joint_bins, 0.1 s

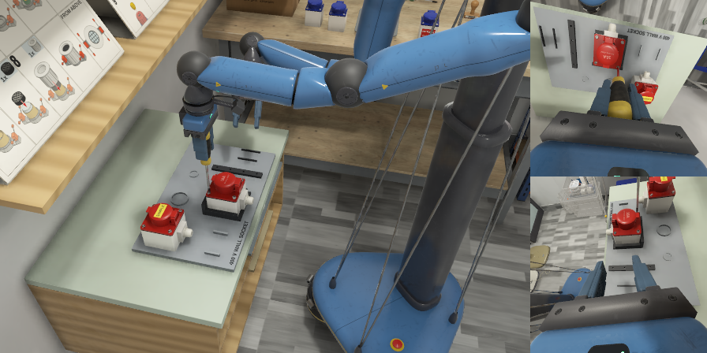R joints 46 -2 107 52 -108 94, 412 -315 163, 43 64 -64, 83 -55 0, 47. L joints -39 57 39 0 -96 -4, 583 -186 233, 0 0 -100, 68 74 0, 30. Torso joints 845. Base. Camera 868 694 1025, -33 -64 -69, -89 46 -1

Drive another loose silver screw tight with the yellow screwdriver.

128 128 128 128 128 128 129 128 128 128 128 128 171 0 128 128 128 128
